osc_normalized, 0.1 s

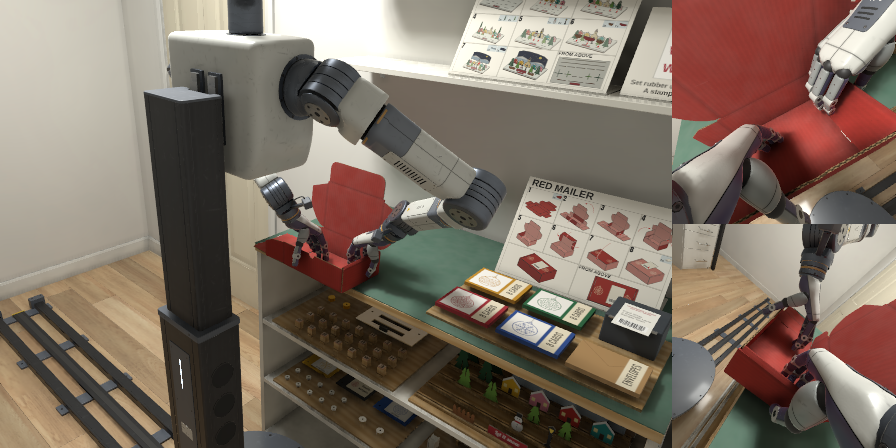R 348 -105 899, 0 8 -100, -4 100 8, 38, tips 15 25 124, 21 78 126, 4 78 125, -13 76 121, -27 68 109. L 295 43 892, -20 -26 -94, -98 6 19, 96, tips 15 12 123, 21 -105 124, 3 -115 123, -12 -104 122, -28 -104 102. Base. Camera -675 -896 1590, 69 60 -40, 67 -74 4

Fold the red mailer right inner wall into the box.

[0.003, -0.008, -0.011, -0.024, -0.003, 0.008, 0.30, 0.000, 0.007, 0.000, 0.000, 0.000, 0.000, 0.000, 0.000, 0.000, 0.000, 0.000, 0.000, 0.000, -0.010, 0.000, 0.000, 0.000, 0.000, 0.000, 0.000, 0.000, -1.00, 0.000, 0.000, 0.000, 0.000, 0.000, 0.000, 0.001, 0.011, 0.003, 0.000, 0.000, 0.000, 0.000, 0.000, 0.000, 0.000, 0.000, 0.000]
